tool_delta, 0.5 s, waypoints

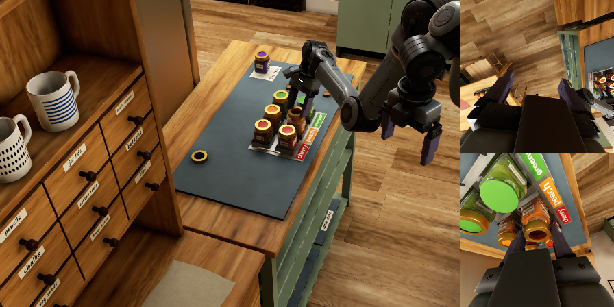R 130 1215 1539, -30 92 -26, 65 0 -76, 54. L 299 805 878, 0 100 0, -58 0 81, 94. Base. Camera 1333, -6 67 74, 100 8 0

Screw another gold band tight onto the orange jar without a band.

R503499508499500500489 L500500500 B500500500
